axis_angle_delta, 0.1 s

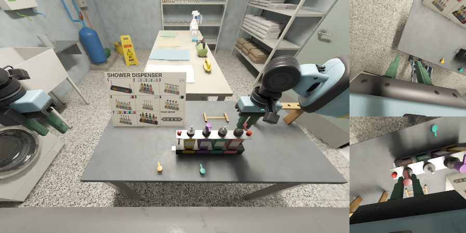R 456 -265 980, 0 -1 -100, 2 100 -1, 21. L 381 358 1054, 1 -1 -100, 15 -99 1, 42. Base. Head 0 48. Camera 181 0 1334, 67 0 -74, 0 -100 0

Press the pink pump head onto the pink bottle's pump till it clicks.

right position: 0.0 0.0 -0.2; rotation: 0.18 0.98 0.12 0.1; gripper: 0.0
left position: 0.0 0.0 0.0
